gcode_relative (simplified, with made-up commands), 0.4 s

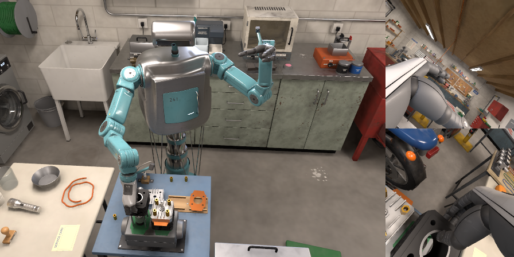R 605 -371 1025, -24 10 -97, 87 -43 -26, 21, tips 15 28 124, 21 63 126, 4 64 125. L 512 151 1552, 27 -96 5, -92 -28 -27, 96, tips 15 12 123, 21 -106 124, 4 -106 125. Base. Camera 1383 -418 2015, -73 28 -62, 36 93 0

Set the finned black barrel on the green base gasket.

T1 G91 G1 X-0.4 Y-0.1 Z-28.8 A0.0 B0.0 C0.0 S5.8
T1 M100 (middle) 0.4 1.2 1.2
